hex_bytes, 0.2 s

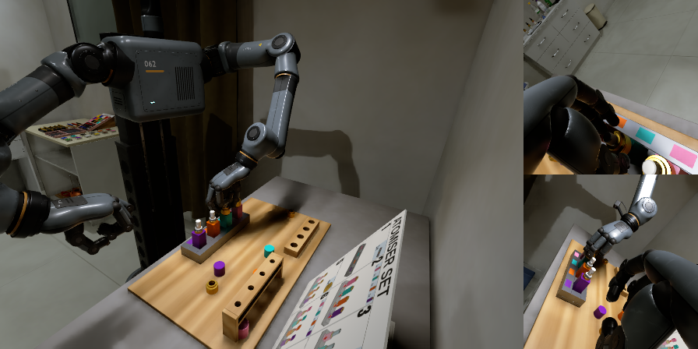R -263 313 392, 23 94 25, 64 -34 69, 9, tips 18 28 107, 25 64 109, 6 44 75, -13 40 67. L -94 387 644, 1 100 1, 88 -1 47, 34, tips 17 -22 123, 26 -72 124, 6 -72 125, -13 -40 66. Camera 493, 1 40 91, 100 -4 0

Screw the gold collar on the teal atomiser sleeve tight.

7FF8018008008007FFE868008008008008008008008008008008008007FF8067FC7FE80E2C4A5D800800800800800800800800800800800800
